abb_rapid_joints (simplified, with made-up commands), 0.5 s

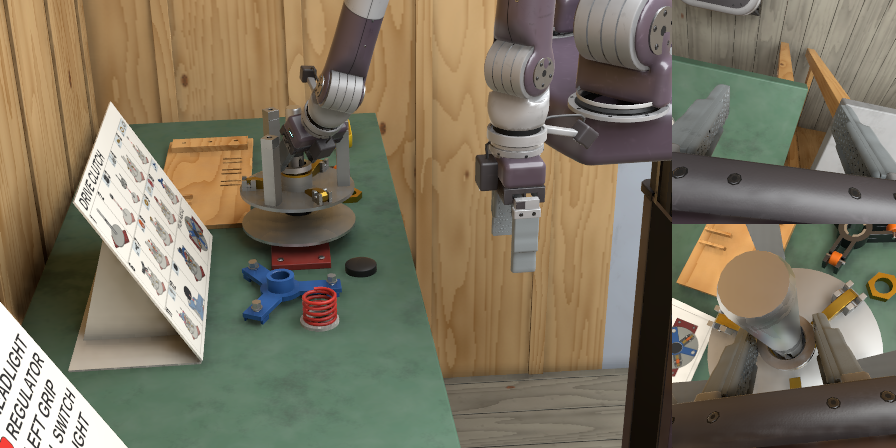R joints -12 28 70 63 -84 42 -28, 468 -251 153, 31 -62 -72, -89 -45 1, 52. L joints 40 11 27 136 -1 6 -39, 230 330 250, 0 0 -100, 0 100 0, 94. Torso joints 836. Base. Camera 539 1545 856, -7 -90 -42, -100 9 -3
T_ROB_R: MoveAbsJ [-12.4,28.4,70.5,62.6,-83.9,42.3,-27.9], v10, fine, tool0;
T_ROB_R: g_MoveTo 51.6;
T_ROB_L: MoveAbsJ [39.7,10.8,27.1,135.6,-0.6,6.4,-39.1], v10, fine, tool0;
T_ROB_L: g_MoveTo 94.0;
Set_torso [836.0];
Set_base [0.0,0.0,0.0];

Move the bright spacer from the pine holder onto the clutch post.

T_ROB_R: MoveAbsJ [-12.4,29.6,70.5,61.7,-84.3,42.2,-27.6], v10, fine, tool0;
T_ROB_R: g_MoveTo 41.5;
T_ROB_L: MoveAbsJ [39.6,10.9,27.1,135.5,-0.7,6.5,-38.9], v10, fine, tool0;
Set_base [-0.1,0.0,0.0];
